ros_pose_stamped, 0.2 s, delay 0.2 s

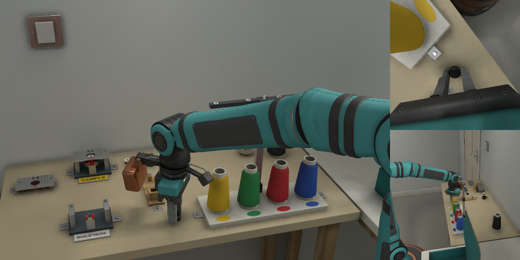R 602 123 16, -1 0 -100, -67 74 0, 27. Camera -184 581 734, 74 -48 -47, -54 -84 1
pose: {position: {x: 0.6016, y: 0.1229, z: 0.0164}, orientation: {x: 0.358, y: -0.934, z: -0.002, w: 0.003}}
gripper: {position: 0.0267}

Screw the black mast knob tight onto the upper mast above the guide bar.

pose: {position: {x: 0.5983, y: 0.1198, z: 0.0648}, orientation: {x: 0.412, y: -0.911, z: 0.000, w: 0.000}}
gripper: {position: 0.0192}
